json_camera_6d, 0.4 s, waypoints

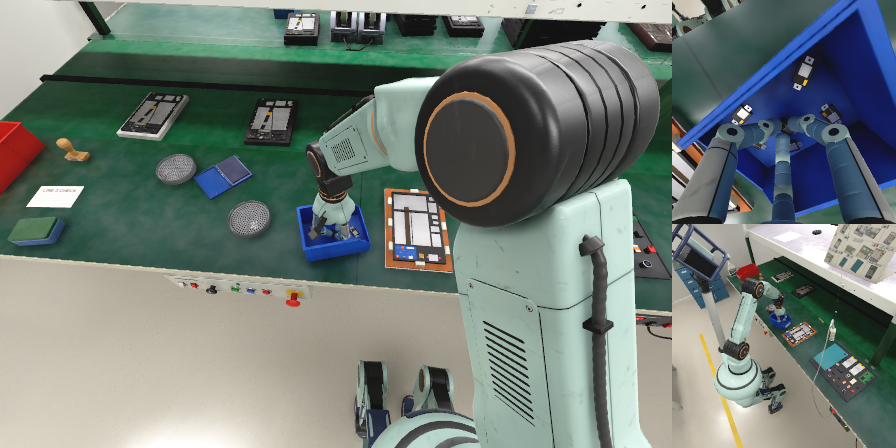R -3 20 707, 2 56 83, -56 -68 48, 10, tips 0 -12 145, 13 6 147, -13 5 146. Base. Head 5 58. Camera 636, 0 -53 -85
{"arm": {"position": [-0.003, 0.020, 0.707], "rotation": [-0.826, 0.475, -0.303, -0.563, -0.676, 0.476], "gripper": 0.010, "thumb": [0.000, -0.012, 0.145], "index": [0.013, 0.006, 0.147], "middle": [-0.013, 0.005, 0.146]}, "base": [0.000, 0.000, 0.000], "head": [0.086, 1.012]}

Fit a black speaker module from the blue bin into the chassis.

{"arm": {"position": [0.001, -0.015, 0.649], "rotation": [-0.816, 0.488, -0.310, -0.578, -0.668, 0.468], "gripper": 0.000, "thumb": [0.000, -0.010, 0.144], "index": [0.005, 0.004, 0.143], "middle": [-0.006, 0.004, 0.143]}, "base": [0.000, 0.000, 0.000], "head": [0.086, 1.012]}
